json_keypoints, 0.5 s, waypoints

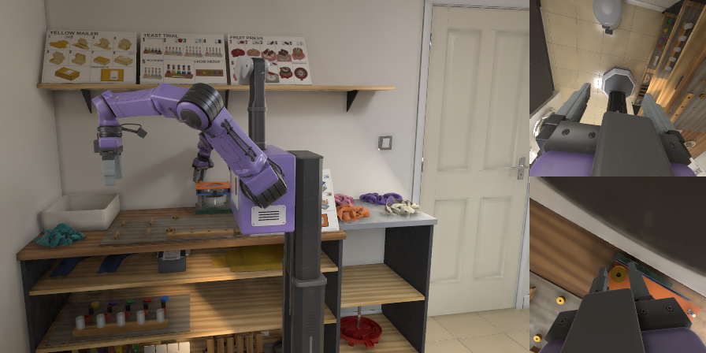R 234 -890 1016, 21 -27 -94, -78 -63 0, 37. L 499 97 1207, 0 0 -100, 0 -100 0, 94. Base. Camera 273 1319 1417, -18 -97 -17, -98 18 0
{"right": {"points": [208.0, -858.3, 1128.5, 256.1, -872.3, 1015.8, 211.4, -908.3, 1015.8]}, "left": {"points": [498.7, 97.4, 1327.4, 498.7, 40.4, 1207.4, 498.6, 154.4, 1207.4]}, "base": [0.0, 0.0, 0.000]}

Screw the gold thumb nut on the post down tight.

{"right": {"points": [215.2, -853.8, 1129.1, 251.5, -881.5, 1016.3, 215.4, -899.5, 1016.3]}, "left": {"points": [498.6, 97.4, 1327.5, 498.7, 40.4, 1207.5, 498.7, 154.4, 1207.5]}}
